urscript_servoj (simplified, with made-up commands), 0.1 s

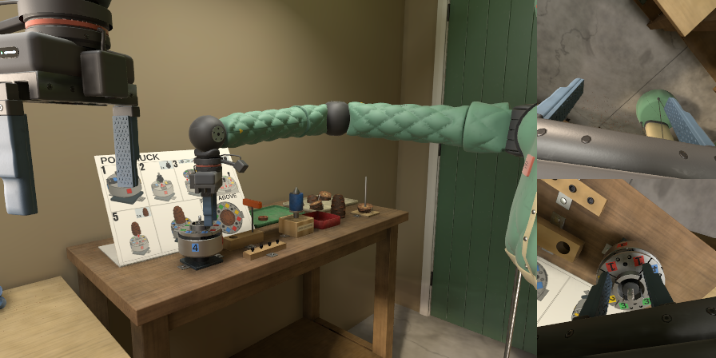R joints 95 21 -96 86 -85 86 49, 847 35 114, 0 0 -100, -26 97 0, 43. L joints -22 122 20 100 118 -80 19, 706 566 294, 0 0 -100, 0 -100 0, 110. Torso joints 629. Base. Camera 447 827 350, 30 -94 -16, -95 -30 -1
right: servoj([1.6644, 0.3661, -1.6822, 1.4963, -1.4841, 1.4933, 0.8584])
right: rq_move(156)
left: servoj([-0.3902, 2.1246, 0.3527, 1.7468, 2.0563, -1.3932, 0.3392])
left: rq_move(0)
set_torso([0.629])
set_base([0.000, 0.000, 0.0000])

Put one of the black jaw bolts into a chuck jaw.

right: servoj([1.6795, 0.4154, -1.6786, 1.5812, -1.4772, 1.5015, 0.9644])
left: servoj([-0.3891, 2.1247, 0.3527, 1.7478, 2.0562, -1.3935, 0.3402])
set_base([0.000, 0.000, 0.0001])
